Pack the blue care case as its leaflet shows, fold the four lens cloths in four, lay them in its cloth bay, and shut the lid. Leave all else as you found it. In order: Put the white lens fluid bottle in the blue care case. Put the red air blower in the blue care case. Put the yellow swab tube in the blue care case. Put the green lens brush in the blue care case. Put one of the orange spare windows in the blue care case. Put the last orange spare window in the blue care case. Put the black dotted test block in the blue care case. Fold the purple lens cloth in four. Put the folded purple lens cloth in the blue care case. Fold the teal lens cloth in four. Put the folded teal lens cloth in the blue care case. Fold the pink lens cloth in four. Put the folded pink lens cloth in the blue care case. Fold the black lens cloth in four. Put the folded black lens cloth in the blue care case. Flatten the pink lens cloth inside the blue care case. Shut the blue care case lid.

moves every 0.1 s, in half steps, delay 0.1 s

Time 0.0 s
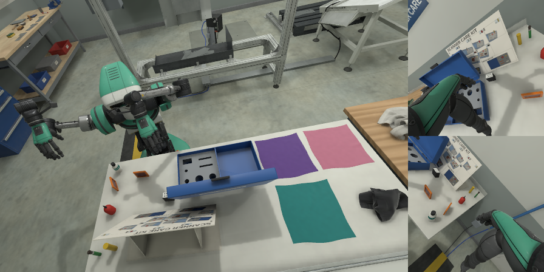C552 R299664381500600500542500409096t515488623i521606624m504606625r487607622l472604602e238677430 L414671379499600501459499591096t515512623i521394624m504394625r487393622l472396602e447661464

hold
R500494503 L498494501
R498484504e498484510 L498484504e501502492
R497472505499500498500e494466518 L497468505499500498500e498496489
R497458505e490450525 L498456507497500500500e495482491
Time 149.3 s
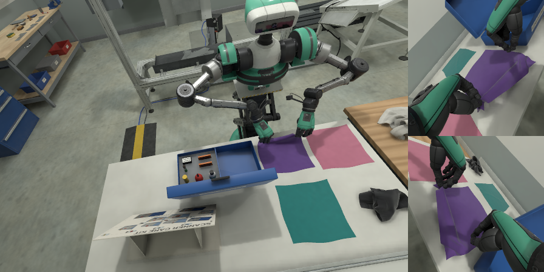C552 R554715401500600500557500418000t513539625i517550625m506544569r490541561l479539556e456651434 L599716406499600500535500593000t517457624i520444625m507452626r488453622l472451609e680673473

Rt501504499i501500500
Rt501502499i499503500m500500501r500500502l500500501
Rt501503499i499503500m500500502l500500501
Rr500500502l500500501
Ri500501500r500500501l500500501
hold
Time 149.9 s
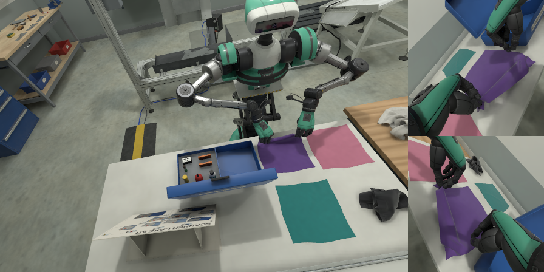C552 R554715401500600500557500418000t513538625i518549625m506543573r490541565l478539559e456651434 L599716406499600500535500593000t517457624i520444625m507452626r488453622l472451609e680673473

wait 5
Ri500502501
hold
hold
Rt502507498i501498499m500500499r500500499l501500499
Rm500501498r500500498l501501498
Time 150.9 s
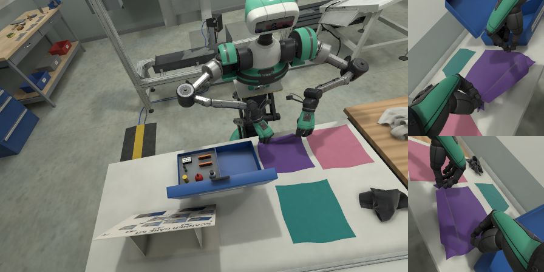C552 R554715401500600500557500418000t513539625i518551626m506543573r490541565l478539559e456651434 L599716406499600500535500593000t517457624i520444625m507452626r488453622l472451609e680673473

Rt501501500i500505501m500500501
Rt501485503i499519504m499501518r500498510l501499503
Rt499470503i500540503m498518542r499506536l501498523
Rt501459500i503549499m498553548r497541556l498517545
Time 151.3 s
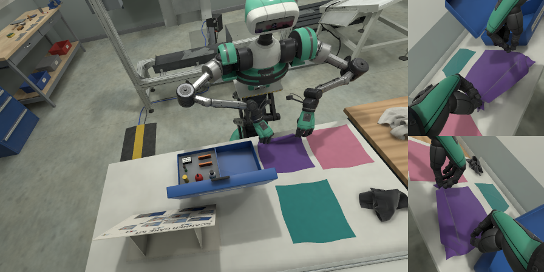C552 R554715401500600500557500418005t514531627i518560628m505543585r490538571l480538560e456651434 L599716406499600500535500593000t517457624i520444625m507452626r488453622l472451609e680673473

Rt502467497m499553531r498564544l492553543
Rt501475495r498557518l491560522
Ri501510497m500517500r499529500l495545499
Rt500494498m500511500r500510498l500517494
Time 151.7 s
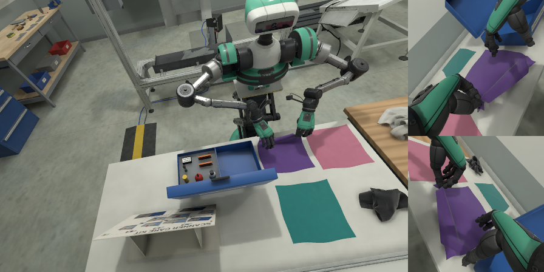C552 R554715401500600500557500418093t515491624i521601626m504597625r487601623l472592608e456651434 L599716406499600500535500593000t517457624i520444625m507452626r488453622l472451609e680673473

Rr500504499l501508496
Rt500509502i500495501m500493500r500496500l500495502
R500502503500502500500t500515502i500488502m500489500r500490500l500490504 L500500500
R500504503500506500500t500516501i500488501m500489500r500488500l500489504 L500502500
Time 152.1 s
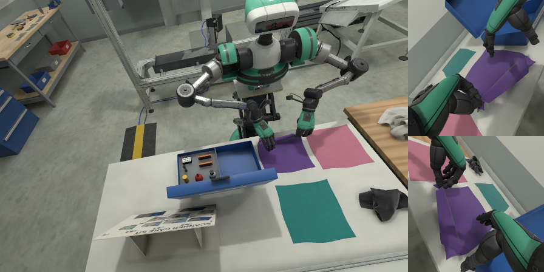C552 R554715401500600500557500418094t515492624i521602625m504600626r487603622l472596606e456651434 L599716406499600500535500593000t517457624i520444625m507452626r488453622l472451609e680673473

R501504504500506500500t500511500i500489500m500489500r500489500l500490501 L498504501
R500504503498506501500t500510500i500490500m500488500r500489500l499498500
R500504503498506501500t500511500i500490500m500488500r500488500 L498502501
R500504503500506500500t500504500i500490500m500495500r500489500l500498499 L498502501
